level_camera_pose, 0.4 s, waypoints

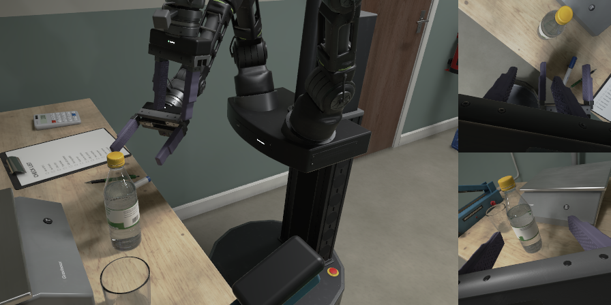R -190 425 740, -37 33 -87, -91 4 41, 110. L -103 301 707, -13 99 -10, -83 -5 55, 60. Camera 581, 1 49 87, 100 -3 0
R452606435463533413409504541110 L474575427487599490417495555060

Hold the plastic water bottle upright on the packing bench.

R458606429463517409407500537110 L461576430484598489438498578060
